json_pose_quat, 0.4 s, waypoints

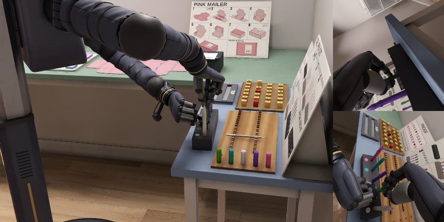R 420 -298 131, -1 0 -100, 94 34 -1, 0, tips 15 40 124, 24 56 126, 6 49 124, -10 42 56, -22 42 51. L 417 -295 66, 71 -66 -26, 68 73 0, 0, tips 16 -36 124, 17 -55 125, 6 -45 63, -10 -43 56, -22 -42 51. Base. Camera -205 -1308 615, 40 83 -39, 89 -45 -5
{"right": {"position": [0.420, -0.298, 0.131], "rotation": [0.006, -0.576, -0.818, 0.001], "gripper": 0.000, "thumb": [0.015, 0.040, 0.124], "index": [0.024, 0.056, 0.126], "middle": [0.006, 0.049, 0.124], "ring": [-0.010, 0.042, 0.056], "little": [-0.022, 0.042, 0.051]}, "left": {"position": [0.417, -0.295, 0.066], "rotation": [0.566, 0.292, 0.738, -0.223], "gripper": 0.000, "thumb": [0.016, -0.036, 0.124], "index": [0.017, -0.055, 0.125], "middle": [0.006, -0.045, 0.063], "ring": [-0.010, -0.043, 0.056], "little": [-0.022, -0.042, 0.051]}, "base": [0.000, 0.000, 0.000]}

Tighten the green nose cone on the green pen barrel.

{"right": {"position": [0.421, -0.297, 0.132], "rotation": [0.000, -0.816, -0.579, 0.000], "thumb": [0.016, 0.049, 0.121], "index": [0.023, 0.050, 0.124], "middle": [0.006, 0.046, 0.123], "little": [-0.021, 0.041, 0.051]}, "left": {"position": [0.417, -0.296, 0.066], "rotation": [0.564, 0.298, 0.735, -0.228], "thumb": [0.020, -0.057, 0.115], "index": [0.020, -0.036, 0.117], "ring": [-0.010, -0.042, 0.056]}, "base": [0.000, 0.000, 0.001]}
